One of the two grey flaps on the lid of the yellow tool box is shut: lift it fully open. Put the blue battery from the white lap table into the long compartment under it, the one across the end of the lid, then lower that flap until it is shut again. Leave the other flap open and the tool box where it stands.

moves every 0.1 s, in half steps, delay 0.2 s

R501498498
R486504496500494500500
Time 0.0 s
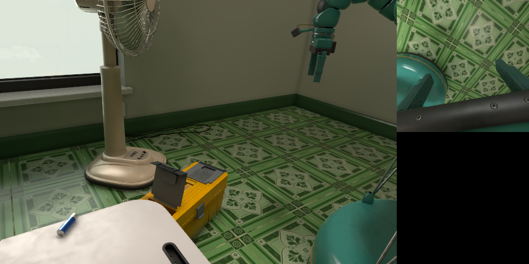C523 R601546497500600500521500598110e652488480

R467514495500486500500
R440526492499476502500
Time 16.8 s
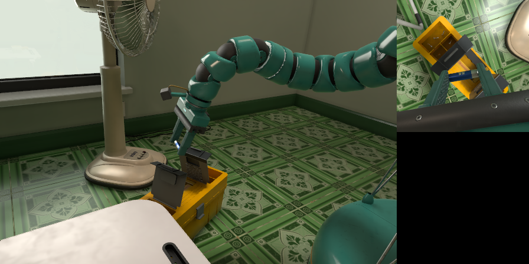C523 R491587436468595504457482588049e562531448

R563510598504478484500e537506552
R562514595503478484500e534508547
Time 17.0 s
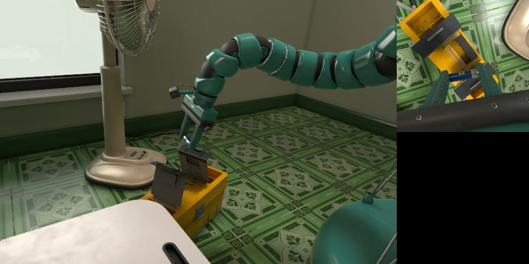C523 R497587446473596504449483584049e566530455

R557520591503478484500
R553538585503478484500
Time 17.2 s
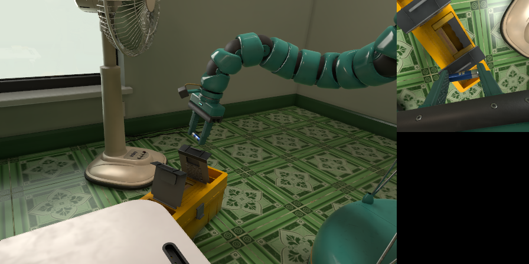C523 R504589456479598503441485579049e571530461

R545560569502478486500
R526584541502478486500
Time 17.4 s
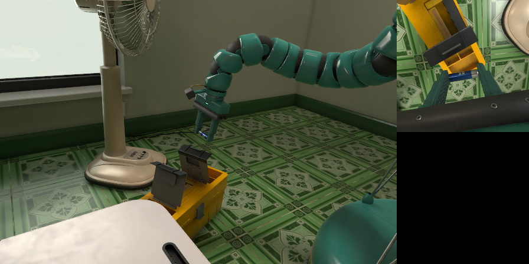C523 R510592466484599502434488574049e574530466

R509600515504476486500
R498604495504476486500
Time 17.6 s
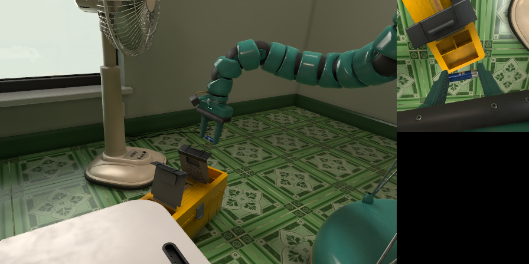C523 R514599473490600500427493568049e575532468

R495600485503480488500
R493586486
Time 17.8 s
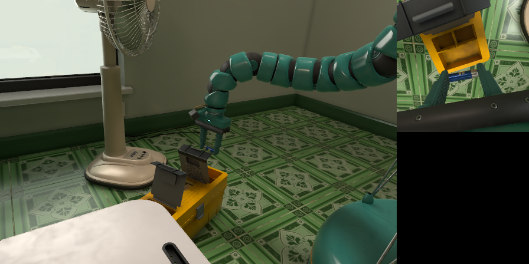C523 R515611474496600499421497561049e572536465

R497570492503496499500
R498554499
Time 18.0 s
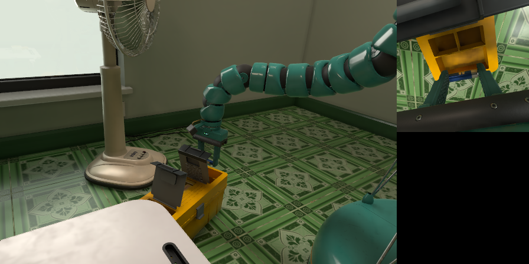C523 R514619473499600499418500557049e566541460

R499542497
R494528498
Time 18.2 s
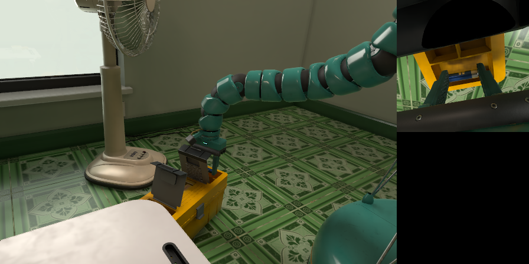C523 R514629472501600499417501556049e563544456

R498520499
R500510500
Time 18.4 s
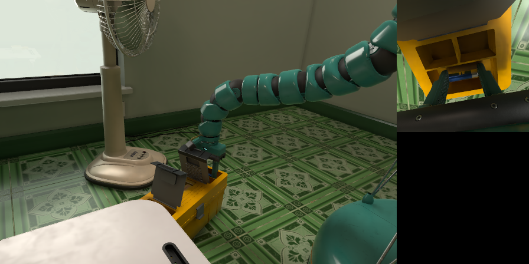C523 R514633472500600499417501555049e561546454

R501504498502500501500
hold
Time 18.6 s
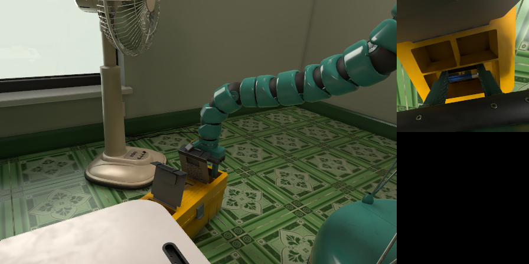C523 R514635472500600499417501556049e560546453

hold
R498498499
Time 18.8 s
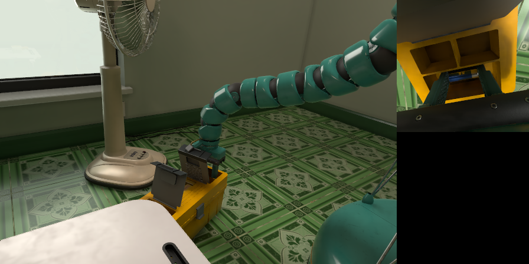C523 R514636472500600500417500556049e560547452

hold
R500498500500500500510
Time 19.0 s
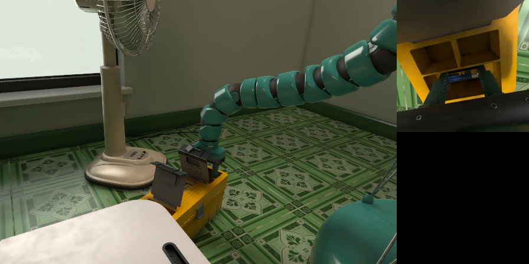C523 R514636472500600500417500556049e560547452

R500498500500500500509
hold
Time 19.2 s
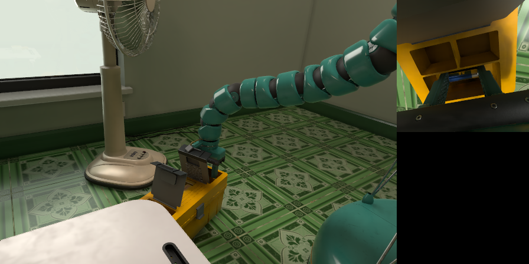C523 R514636472500600500417500556049e560547452

hold
R500494500
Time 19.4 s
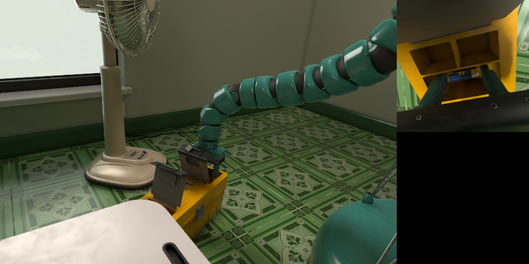C523 R514636472500600500417500556058e560547452

R500480500
R502462501
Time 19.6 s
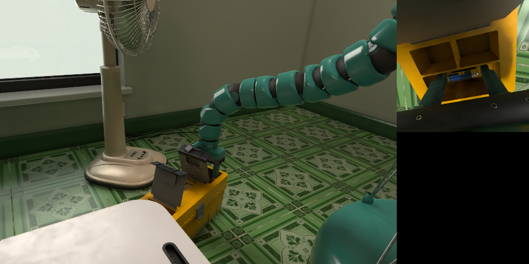C523 R514636472500600500417500556059e559547452

R502440501
R504424506503500499500
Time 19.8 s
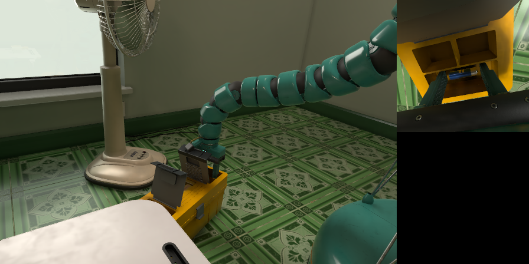C523 R514634472500600500417500556058e560546453

R510408517506500496500
R520400526508500492500
